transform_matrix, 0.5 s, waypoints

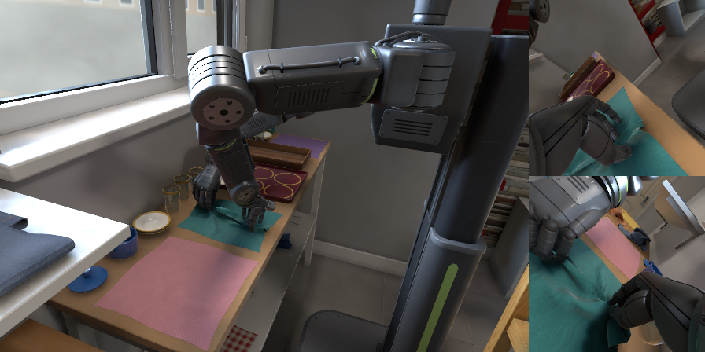R 521 81 31, 5 2 -100, 0 100 2, 0, tips 15 39 101, 18 49 106, 4 44 104, -11 41 103, -23 43 92. L 374 92 12, 5 -2 -100, 1 100 -2, 24, tips 12 -16 104, 17 -65 105, 3 -40 104, -11 -43 102, -23 -43 92. Base. Camera 125 792 514, 28 -86 -43, -94 -33 5
right matrix: -0.999 0.005 0.053 0.521 0.006 1.000 0.018 0.081 -0.053 0.018 -0.998 0.031; gripper: 0.000; thumb: 0.015 0.039 0.101; index: 0.018 0.049 0.106; middle: 0.004 0.044 0.104; ring: -0.011 0.041 0.103; little: -0.023 0.043 0.092
left matrix: -0.999 0.010 0.046 0.374 0.009 1.000 -0.016 0.092 -0.047 -0.016 -0.999 0.012; gripper: 0.024; thumb: 0.012 -0.016 0.104; index: 0.017 -0.065 0.105; middle: 0.003 -0.040 0.104; ring: -0.011 -0.043 0.102; little: -0.023 -0.043 0.092
base: 0.000 0.000 0.000

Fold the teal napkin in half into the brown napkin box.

right thumb: 0.016 0.053 0.094; index: 0.017 0.034 0.100; middle: 0.004 0.041 0.102
left matrix: -0.999 0.009 0.047 0.374 0.009 1.000 -0.012 0.093 -0.047 -0.011 -0.999 0.008; gripper: 0.000; thumb: 0.017 -0.055 0.089; index: 0.017 -0.039 0.099; middle: 0.005 -0.028 0.099; ring: -0.010 -0.041 0.103
